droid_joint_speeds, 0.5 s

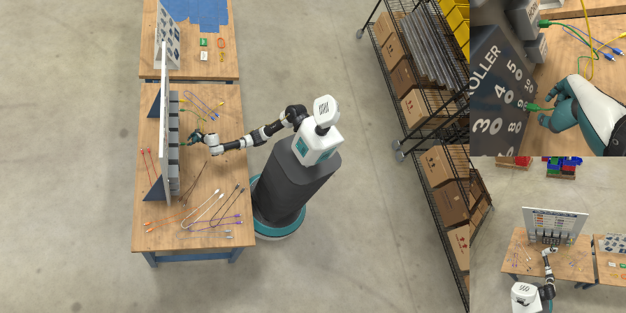R joints 23 13 81 -26 -81 132, 557 -445 100, 69 -12 -71, -41 -87 -26, 16, tips 16 25 124, 15 69 125, 7 43 74, -10 40 66, -21 39 60. Torso joints 359. Base. Camera 972 517 1968, -30 -35 -88, -88 45 12

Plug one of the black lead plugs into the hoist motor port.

[-0.19, -0.07, 0.41, -0.08, -0.27, -0.43, 0.84, 0.000, 0.000, 0.000, 0.000, 0.000, 0.000, 0.000, 0.000, 0.000, 0.000, 0.000, 0.000, 0.000, 0.000, 0.000, 0.000, 0.000, 0.000, 0.000]
